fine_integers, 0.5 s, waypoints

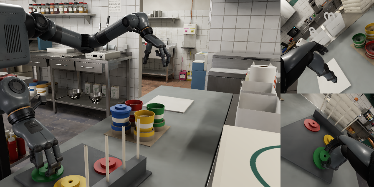R 499 -227 31, 0 0 -100, 97 -25 0, 35, tips 16 18 124, 26 71 125, 6 68 125, -13 41 65. L 609 407 241, -1 -1 -100, -98 17 1, 92, tips 17 8 123, 29 -101 125, 6 -101 125, -13 -40 66. Camera 923 -662 392, -33 91 -26, 94 34 1
49937,-22736,3133,24821,19236,29,3537,1644,1785,12372,2573,7125,12498,560,6820,12469,-1318,4057,6476,60927,40693,24127,20132,-23985,-2,9212,1682,781,12345,2852,-10072,12482,560,-10091,12457,-1310,-4016,6636

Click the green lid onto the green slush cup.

50131,-22336,5047,24773,19355,-51,1966,1810,3469,12062,2475,6190,12283,560,6069,12253,-1324,4059,5901,61001,40670,24112,20131,-23983,-10,9214,1693,785,12368,2848,-10067,12484,560,-10094,12452,-1331,-4033,6629
